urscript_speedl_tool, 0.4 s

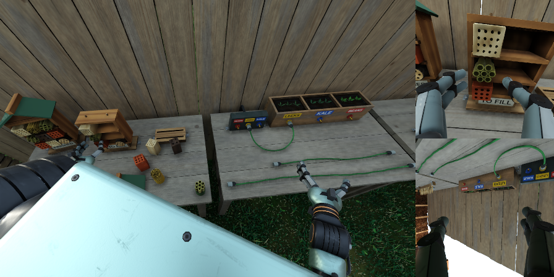R 415 544 214, 45 28 85, -89 7 45, 126, tips 0 -75 146, 12 74 147, -12 74 147. L -582 679 426, -11 16 98, 99 -5 12, 64, tips 0 41 146, 12 -41 146, -12 -40 146. Base. Camera 841, 0 83 56, 100 0 0

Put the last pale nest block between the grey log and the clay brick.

speedl(in_tool([0.000, 0.000, -0.001, 0.00, 0.00, 0.00]), a=5) # right
rq_move(0) # right
set_thumb([0.000, 0.000, 0.000]) # right
set_index([0.000, 0.000, 0.000]) # right
set_middle([0.000, 0.000, 0.000]) # right
speedl(in_tool([0.000, 0.019, -0.047, 0.38, -0.08, -1.08]), a=5) # left
rq_move(122) # left
set_thumb([0.000, 0.000, 0.000]) # left
set_index([0.000, 0.000, 0.000]) # left
set_middle([0.000, 0.000, 0.000]) # left
set_base([0.000, 0.000, 0.000])
